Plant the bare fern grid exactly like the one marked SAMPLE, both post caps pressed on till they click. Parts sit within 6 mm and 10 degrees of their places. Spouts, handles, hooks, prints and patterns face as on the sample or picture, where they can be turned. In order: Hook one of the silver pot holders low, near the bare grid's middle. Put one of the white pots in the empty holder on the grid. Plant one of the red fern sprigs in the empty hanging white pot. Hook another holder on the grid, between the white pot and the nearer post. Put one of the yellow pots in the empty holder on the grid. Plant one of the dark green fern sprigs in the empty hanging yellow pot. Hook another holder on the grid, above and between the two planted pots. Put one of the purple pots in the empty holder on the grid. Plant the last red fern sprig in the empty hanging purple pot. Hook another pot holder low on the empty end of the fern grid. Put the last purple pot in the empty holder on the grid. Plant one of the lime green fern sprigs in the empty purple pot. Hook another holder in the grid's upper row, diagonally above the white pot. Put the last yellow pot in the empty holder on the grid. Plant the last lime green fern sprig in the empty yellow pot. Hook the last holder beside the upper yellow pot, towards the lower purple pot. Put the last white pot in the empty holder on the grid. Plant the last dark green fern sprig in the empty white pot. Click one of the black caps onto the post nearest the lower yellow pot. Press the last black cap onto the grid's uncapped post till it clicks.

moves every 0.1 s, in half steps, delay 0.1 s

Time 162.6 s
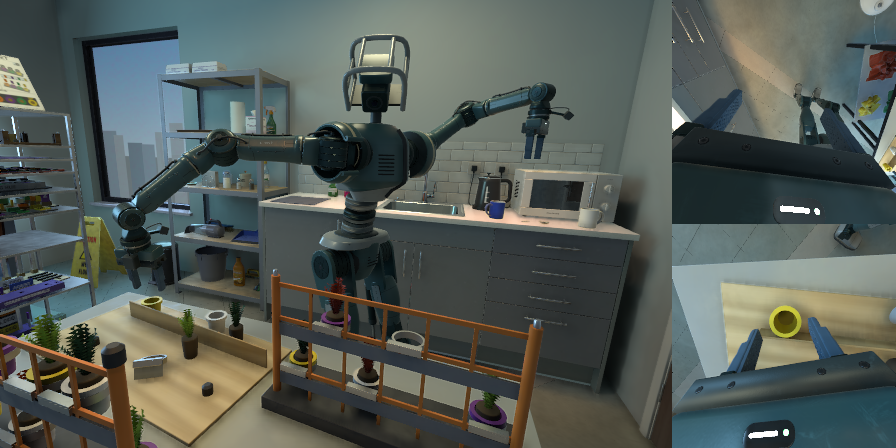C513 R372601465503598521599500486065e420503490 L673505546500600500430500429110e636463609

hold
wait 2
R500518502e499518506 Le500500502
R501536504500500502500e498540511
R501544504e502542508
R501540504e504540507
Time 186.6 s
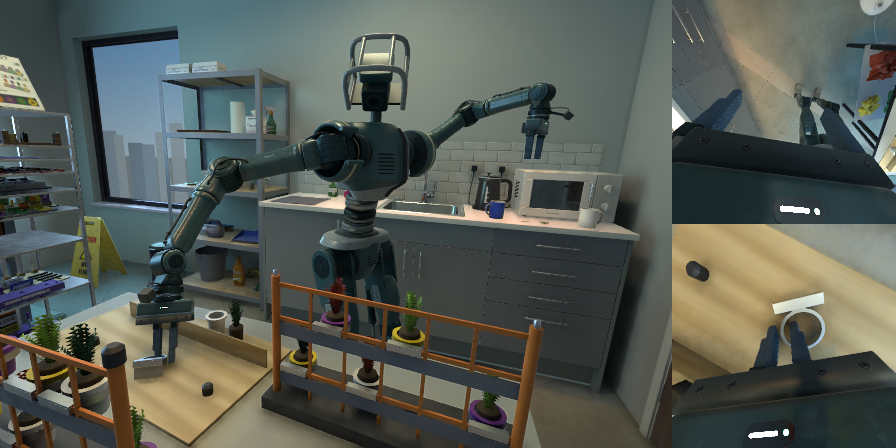C513 R409619409510589456403499476017e422522488 L673505546500600500430500429110e636462610

hold
hold
hold
hold
R500478500
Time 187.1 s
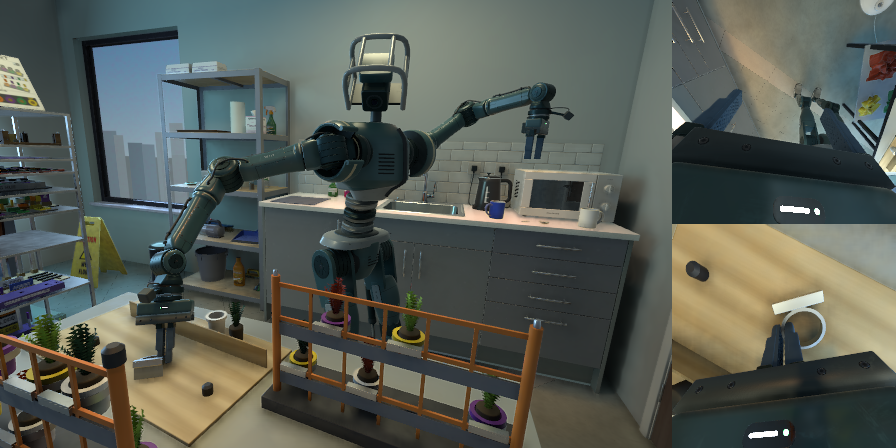C513 R409619409510589456403499476005e422522488 L673505546500600500430500429110e636462610

R504456497
R517446484502500500500
R534442468504502499500
R554436454506504499500e503422448 Le500500500
R568428447505504497500e512418440 Le500500500
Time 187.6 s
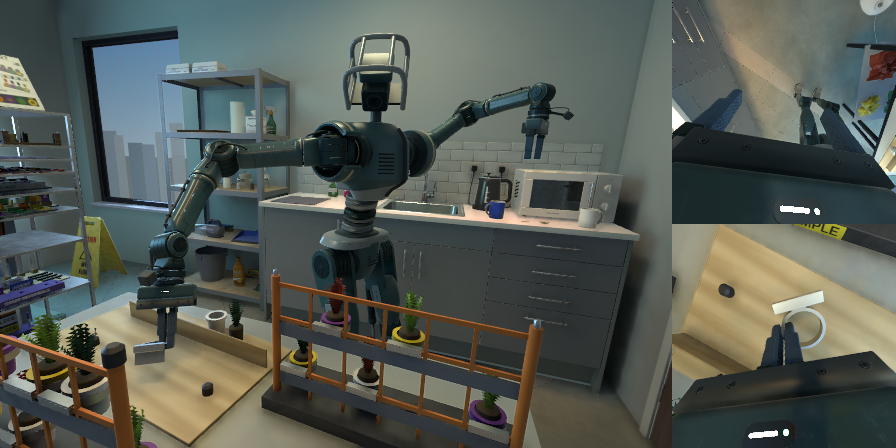C513 R416604403509590458403500478005e421506482 L673505546500600500430500429110e636462610

R578426445505504497500e517426445
R583424446504504497500e521434453
R583424450504504497500e522444459
R584424452504504499500e520458467
R586424451504504499500e519470472
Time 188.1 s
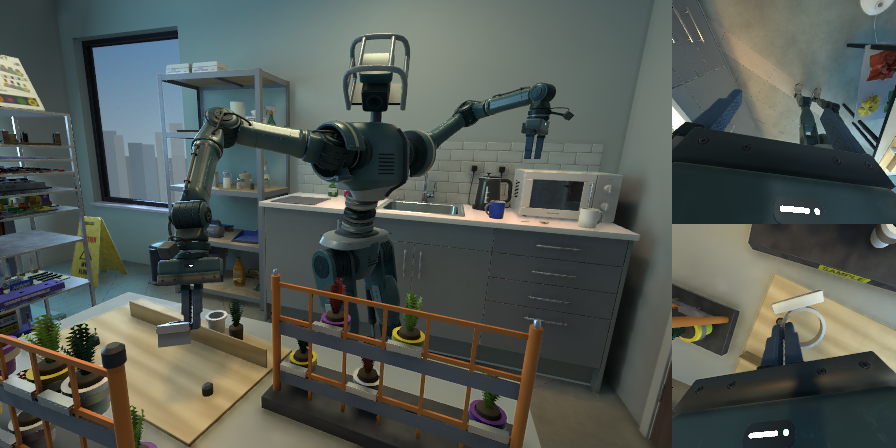C513 R436585390510592462402503481005e425490471 L673505546500600500430500429110e636462610

R586426451504504497500
R590428452504504497500
R594432454502506498500
R598438459502506500500
R602442462502506500500
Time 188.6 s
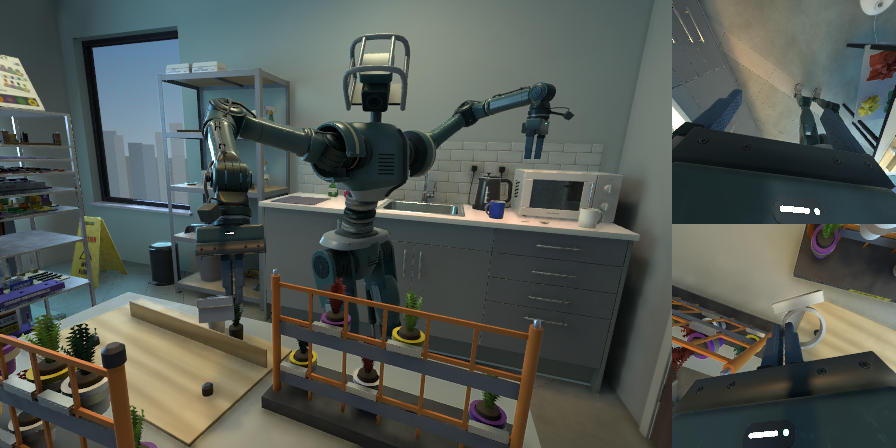C513 R464564376509593465401505486005e431486460 L673505546500600500430500429110e636462610

R608446467502506500500
R611452475504506499500
R614460480504506497500
R618468485502508498500
R621472491502508500500
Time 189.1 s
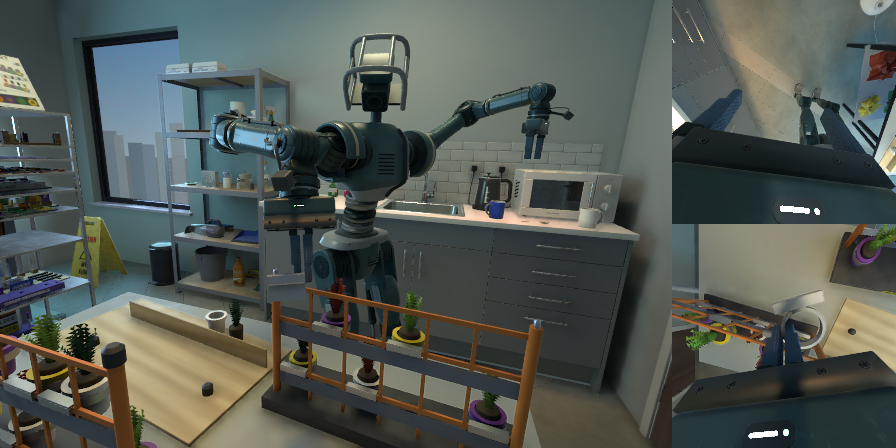C513 R492552369508594467400506492005e439495448 L673505546500600500430500429110e636462610

R622476495504508499500
R622482499504510499500e589562436
R623488501504510499500
R625492502506512499500
R624502505506514499500
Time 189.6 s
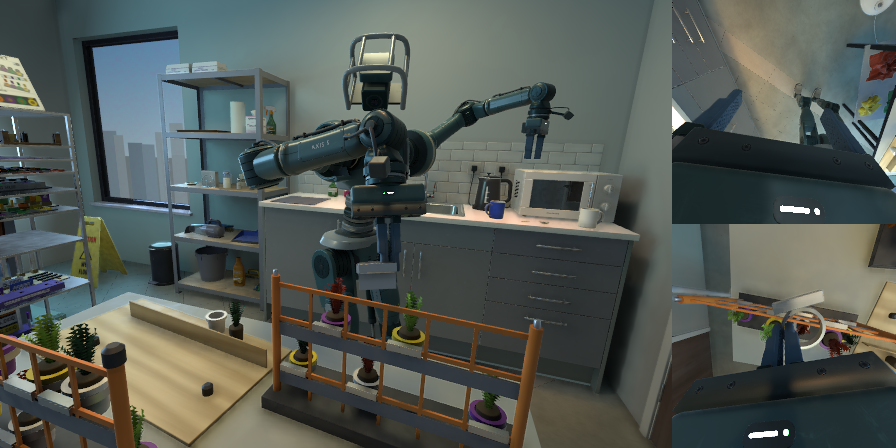C513 R525547369506595470400507502005e461513430 L673505546500600500430500429110e636462610

R620514507508516500500
R610530509511520502500
R590552508513524501500
R564574503513526501500
R532590495513526501500e552522503
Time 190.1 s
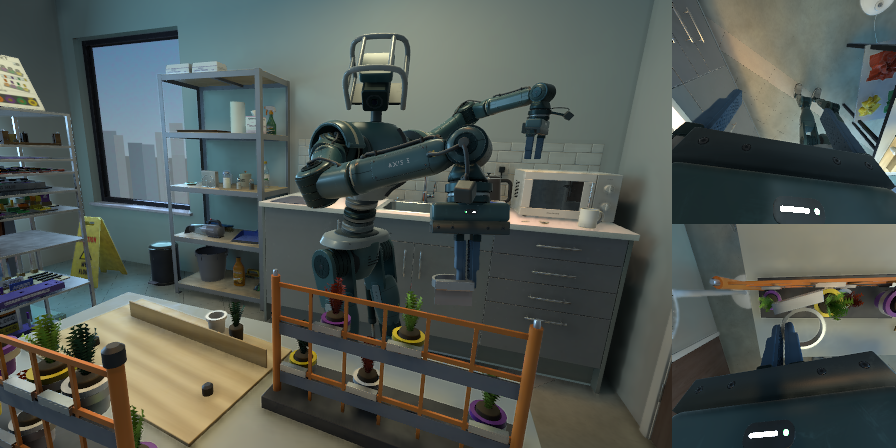C513 R556558370499598481403504525005e496522423 L674505546500600500430500429110e636462610

R506592489513524503500
R488572484509518502500
R485550485504512501500
R490524490
hold
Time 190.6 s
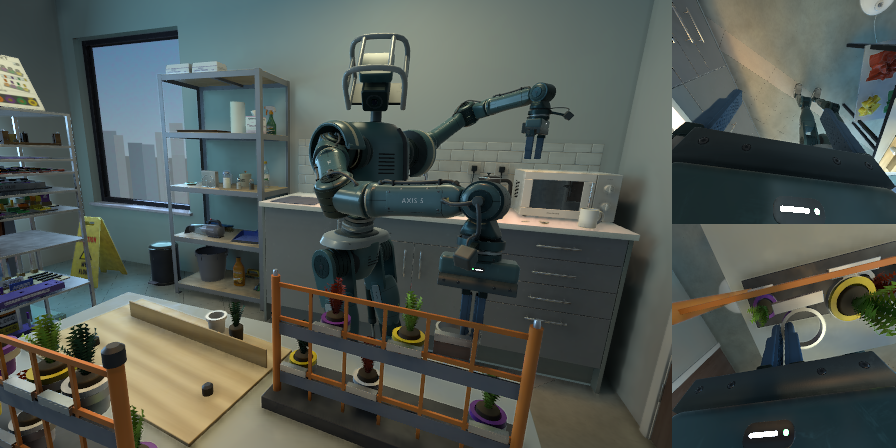C513 R555575367495599489408500539005e502526424 L673505546500600500430500429110e636462610

hold
hold
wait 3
R496504491500504500500
R492508481502508500500
R492508479
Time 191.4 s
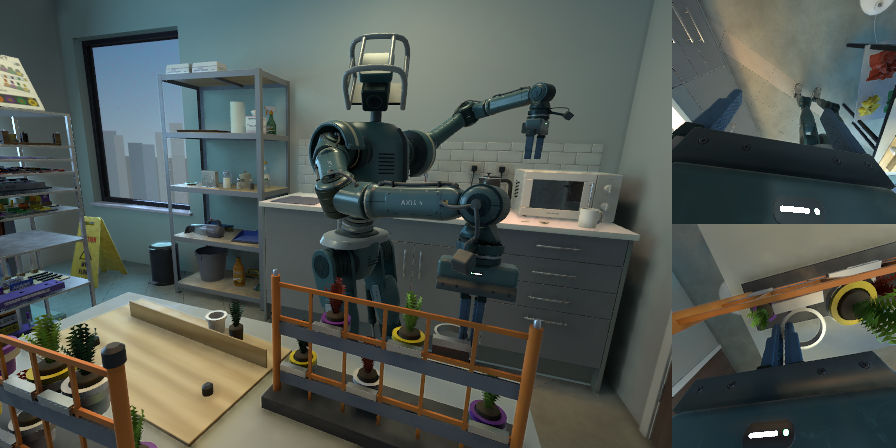C513 R554576366495599489409500541005e502526424 L673505546500600500430500429110e636462610

R494506483
R498506488498500500500
R499508496
R498512498
R498516498
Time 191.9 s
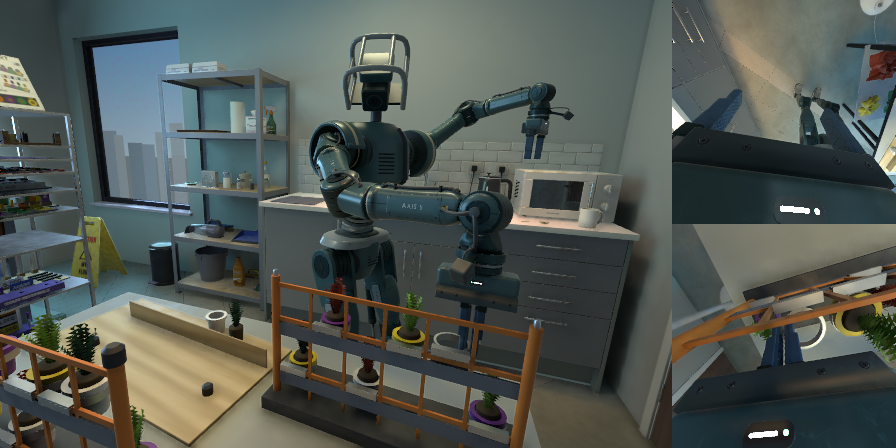C513 R553578363495599489409500542005e505525424 L673505546500600500430500429110e636462610

R500514500
R500508500
R500504500
hold
hold
R500500500500500498512
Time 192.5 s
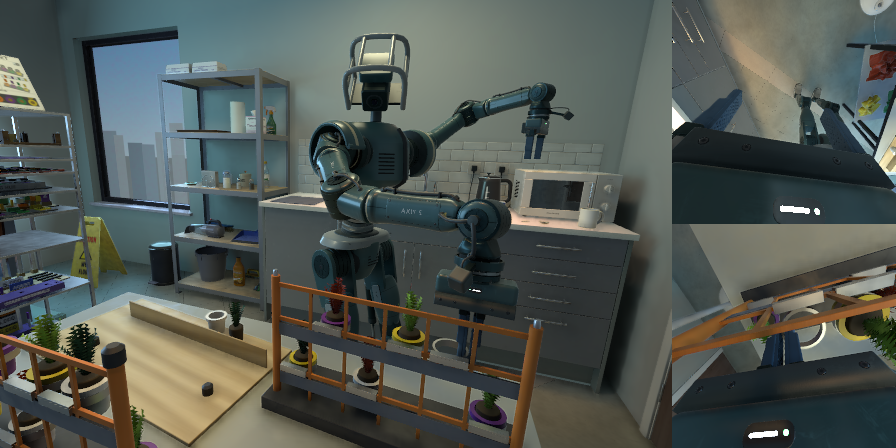C513 R553581363495599489409500542005e505527424 L673505546500600500430500429110e636462610

hold
hold
hold
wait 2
R500482502500500502504
R500464508
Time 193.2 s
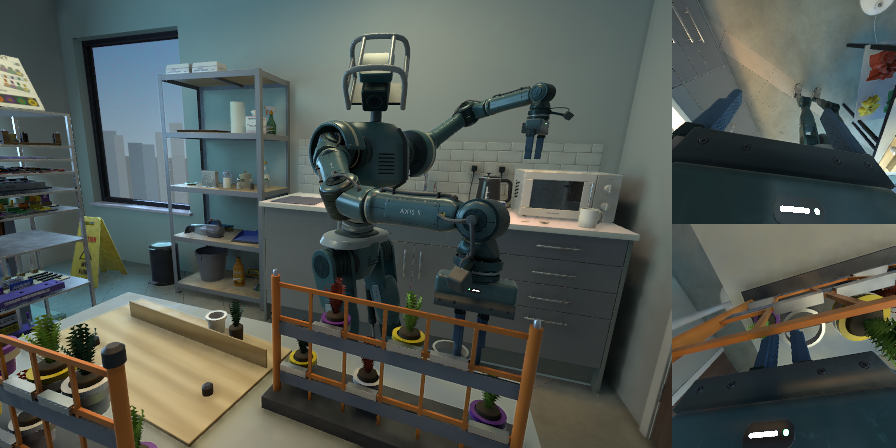C513 R553580363496599489409501542017e504526424 L673505546500600500430500429110e636462610

R495460526500506500500
R486468548502512498500
R470478570502516498500
R453488586502522500500e404506508
R433494590502526500500
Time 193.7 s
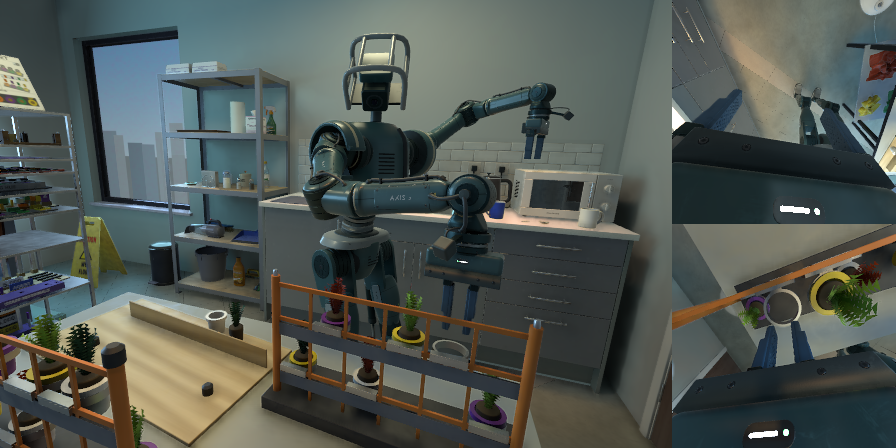C513 R549572373495599489413501549021e493527424 L673505546500600500430500429110e636462610

R419500589502526500500
R408502579502528500500
R400504570504528499500
R396504561504528499500
R393504555502528502500
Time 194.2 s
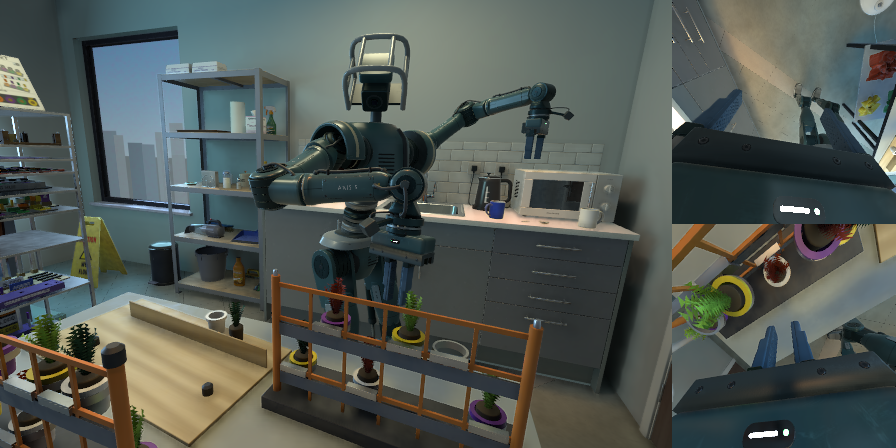C513 R527572395494599491428502569021e462522431 L673505546500600500430500429110e636462610

R390506552502528502500
R389508548502530502500
R389510544503530504500e453382557
R386510540505528503500e464400561
R385512537505530503500e476414558
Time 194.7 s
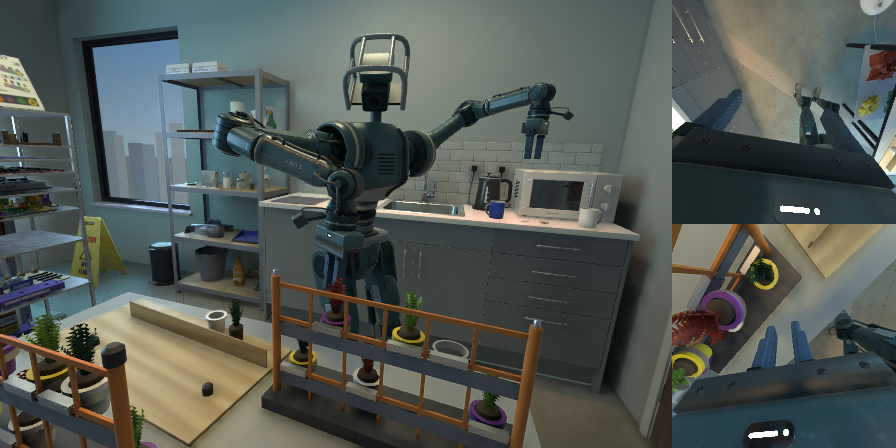C513 R494574410490599495451499587021e439487449 L673505546500600500430500429110e636462610

R387514534503530505500
R387518534504528507500
R387518534504530507500
R387520534502530508500
R389522536502528510500
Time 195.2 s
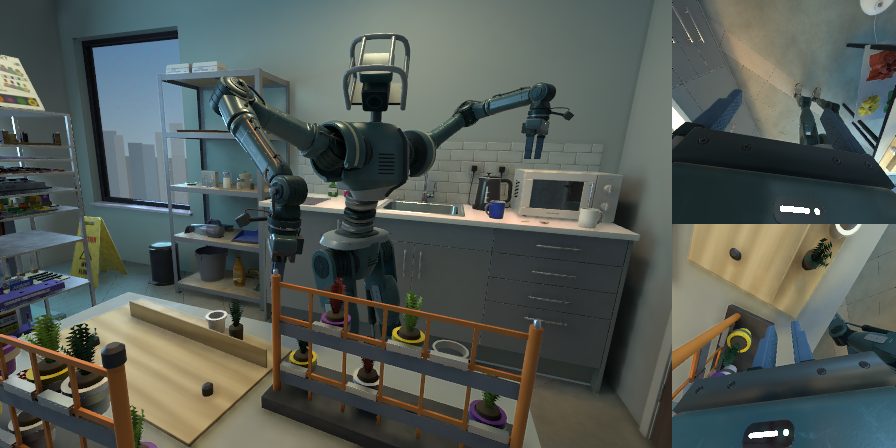C513 R462579419484599502478495598021e437472461 L673505546500600500430500429110e636462610

R390526540500528510500
R395532545500528508500
R408538546497524507500e494500511
R422544547495520505500
R435552549495518503500
